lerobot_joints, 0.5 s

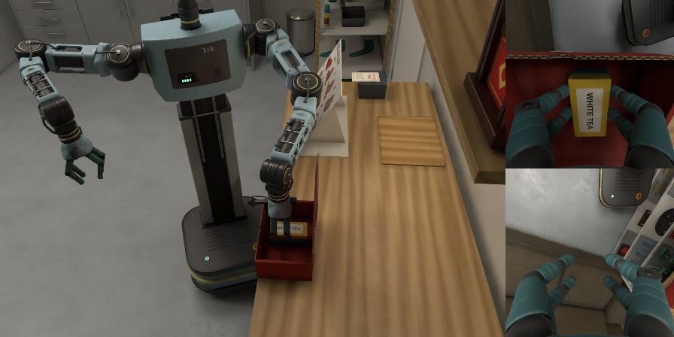R joints 58 109 -62 130 98 -75 -67, 332 -394 203, 9 9 -99, 0 100 9, 41, tips 18 -28 131, 19 29 131, -19 29 131, -19 -28 131. L joints 75 18 -91 56 78 -78 20, 582 136 54, 2 5 -100, -94 35 0, 50, tips 19 33 131, 19 -33 131, -19 -33 131, -19 34 131. Torso joints 750. Base. Camera 1394 -68 1033, -74 12 -66, 23 97 -8
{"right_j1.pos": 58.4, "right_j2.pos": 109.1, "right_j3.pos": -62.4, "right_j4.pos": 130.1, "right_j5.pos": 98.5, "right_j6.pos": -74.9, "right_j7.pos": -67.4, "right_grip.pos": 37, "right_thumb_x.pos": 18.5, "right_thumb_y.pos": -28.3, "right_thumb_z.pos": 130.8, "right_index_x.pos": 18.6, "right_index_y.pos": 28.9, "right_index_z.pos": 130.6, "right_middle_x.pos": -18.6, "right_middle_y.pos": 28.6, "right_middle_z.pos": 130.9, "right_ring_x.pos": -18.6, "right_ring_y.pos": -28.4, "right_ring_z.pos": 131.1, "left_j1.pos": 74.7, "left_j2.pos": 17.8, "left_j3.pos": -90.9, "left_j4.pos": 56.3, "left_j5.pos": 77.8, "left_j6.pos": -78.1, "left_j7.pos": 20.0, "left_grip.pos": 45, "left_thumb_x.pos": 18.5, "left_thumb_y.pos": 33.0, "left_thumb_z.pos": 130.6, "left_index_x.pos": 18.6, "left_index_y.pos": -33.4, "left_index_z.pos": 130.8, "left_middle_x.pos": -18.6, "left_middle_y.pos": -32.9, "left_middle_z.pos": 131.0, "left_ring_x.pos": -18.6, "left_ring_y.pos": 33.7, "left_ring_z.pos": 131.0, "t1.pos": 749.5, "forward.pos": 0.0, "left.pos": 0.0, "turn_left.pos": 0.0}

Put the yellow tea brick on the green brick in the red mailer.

{"right_j1.pos": 58.4, "right_j2.pos": 109.1, "right_j3.pos": -62.4, "right_j4.pos": 130.1, "right_j5.pos": 98.5, "right_j6.pos": -74.9, "right_j7.pos": -67.3, "right_grip.pos": 37, "right_thumb_x.pos": 18.5, "right_thumb_y.pos": -28.0, "right_thumb_z.pos": 131.0, "right_index_x.pos": 18.6, "right_index_y.pos": 29.0, "right_index_z.pos": 130.6, "right_middle_x.pos": -18.6, "right_middle_y.pos": 28.8, "right_middle_z.pos": 130.8, "right_ring_x.pos": -18.6, "right_ring_y.pos": -28.5, "right_ring_z.pos": 131.2, "left_j1.pos": 74.8, "left_j2.pos": 17.8, "left_j3.pos": -90.9, "left_j4.pos": 56.3, "left_j5.pos": 77.8, "left_j6.pos": -78.2, "left_j7.pos": 20.0, "left_grip.pos": 55, "left_thumb_x.pos": 18.5, "left_thumb_y.pos": 38.8, "left_thumb_z.pos": 130.9, "left_index_x.pos": 18.6, "left_index_y.pos": -38.4, "left_index_z.pos": 131.0, "left_middle_x.pos": -18.6, "left_middle_y.pos": -37.8, "left_middle_z.pos": 131.2, "left_ring_x.pos": -18.6, "left_ring_y.pos": 38.5, "left_ring_z.pos": 131.3, "t1.pos": 749.6, "forward.pos": 0.0, "left.pos": 0.1, "turn_left.pos": 0.0}
